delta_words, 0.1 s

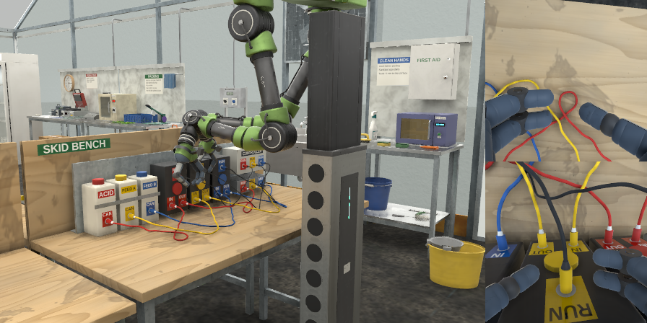R -168 369 2002, -10 99 -8, -59 -13 -80, 50, tips 0 -34 131, 12 33 132, -12 33 132. L -180 343 1596, 19 97 -17, -66 0 -75, 24, tips 0 21 130, 12 -20 130, -12 -20 130. Base. Camera 546, 0 16 99, 100 0 0

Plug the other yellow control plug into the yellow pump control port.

R right 33 up 24 near 23 tipaway 1 tipleft 6 open 1t500499500i500500500m500500501 L right 0 tipaway 0 close 1t500500500i500500500m500500501
